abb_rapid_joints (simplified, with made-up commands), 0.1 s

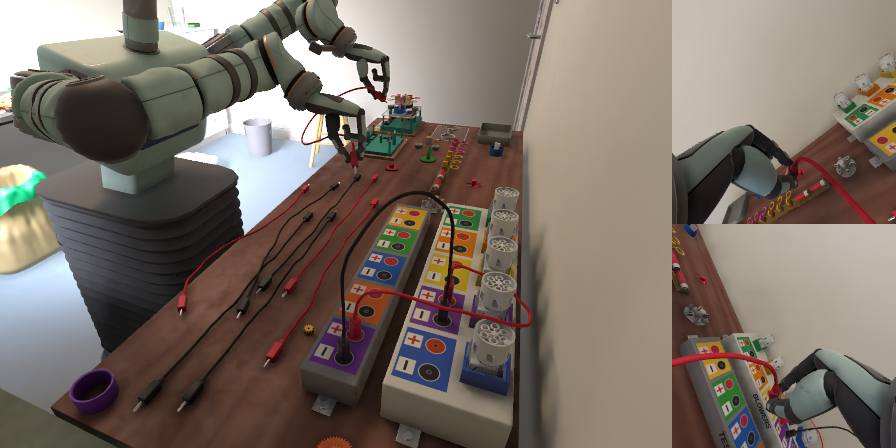R joints 103 52 -67 115 78 -105 99, 590 -66 197, 32 -17 -93, 92 28 26, 2, tips 14 28 105, 14 48 106, 5 38 53. L joints 131 80 -96 128 87 -89 121, 556 191 242, 27 0 -96, -95 -19 -27, 0, tips 9 -30 104, 16 -48 106, 6 -38 52. Torso joints 128. Base. Camera 804 -662 437, -33 79 -51, 93 38 -1
T_ROB_R: MoveAbsJ [103.3,52.3,-67.1,114.8,78.0,-105.4,98.8], v10, fine, tool0;
T_ROB_R: g_MoveTo 2.4;
T_ROB_R: Set_thumb [13.5,28.0,104.6];
T_ROB_R: Set_index [13.8,47.9,106.1];
T_ROB_R: Set_middle [5.5,38.1,52.8];
T_ROB_L: MoveAbsJ [130.8,80.1,-95.9,127.9,86.9,-88.9,120.6], v10, fine, tool0;
T_ROB_L: g_MoveTo 0.0;
T_ROB_L: Set_thumb [9.1,-30.4,103.9];
T_ROB_L: Set_index [15.9,-48.1,105.7];
T_ROB_L: Set_middle [5.7,-37.9,52.5];
Set_torso [127.7];
Set_base [0.0,0.0,0.0];

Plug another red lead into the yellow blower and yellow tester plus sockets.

T_ROB_R: MoveAbsJ [102.9,56.1,-63.2,115.7,79.1,-101.7,98.6], v200, fine, tool0;
T_ROB_R: g_MoveTo 0.0;
T_ROB_R: Set_thumb [14.6,38.8,101.1];
T_ROB_R: Set_index [15.3,37.1,102.2];
T_ROB_R: Set_middle [5.5,38.2,52.9];
T_ROB_L: MoveAbsJ [126.0,78.3,-93.1,126.7,76.5,-80.3,123.2], v200, fine, tool0;
T_ROB_L: Set_thumb [16.8,-49.5,95.8];
T_ROB_L: Set_index [16.7,-28.4,96.8];
Set_base [0.0,-0.1,0.0];
